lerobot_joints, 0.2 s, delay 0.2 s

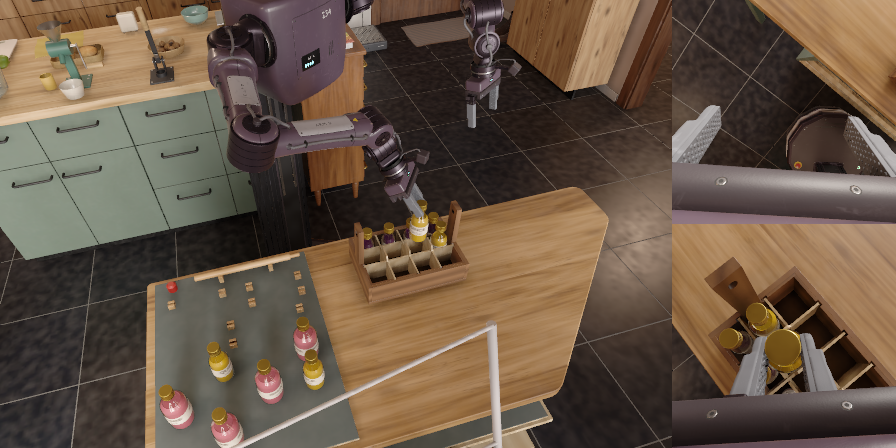R joints 82 38 -102 111 -52 -37 -49, 510 -62 215, 51 18 -84, 34 -94 1, 27. L joints 116 65 -123 112 -70 0 -47, 473 314 283, 17 -1 -99, -3 -100 0, 110. Torso joints 891. Base. Camera 947 -859 1070, -48 52 -71, 77 64 -5
{"right_j1.pos": 81.6, "right_j2.pos": 38.4, "right_j3.pos": -102.1, "right_j4.pos": 111.1, "right_j5.pos": -51.9, "right_j6.pos": -36.7, "right_j7.pos": -48.6, "right_grip.pos": 25, "left_j1.pos": 116.1, "left_j2.pos": 65.0, "left_j3.pos": -123.3, "left_j4.pos": 111.7, "left_j5.pos": -70.0, "left_j6.pos": -0.3, "left_j7.pos": -47.2, "left_grip.pos": 100, "t1.pos": 890.8, "forward.pos": 0.0, "left.pos": 0.0, "turn_left.pos": 0.0}

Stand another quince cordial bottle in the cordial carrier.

{"right_j1.pos": 80.2, "right_j2.pos": 38.7, "right_j3.pos": -103.1, "right_j4.pos": 110.7, "right_j5.pos": -48.6, "right_j6.pos": -37.9, "right_j7.pos": -50.9, "right_grip.pos": 0, "left_j1.pos": 116.0, "left_j2.pos": 65.0, "left_j3.pos": -123.3, "left_j4.pos": 111.8, "left_j5.pos": -70.0, "left_j6.pos": -0.4, "left_j7.pos": -47.2, "left_grip.pos": 100, "t1.pos": 890.9, "forward.pos": 0.0, "left.pos": 0.1, "turn_left.pos": 0.0}
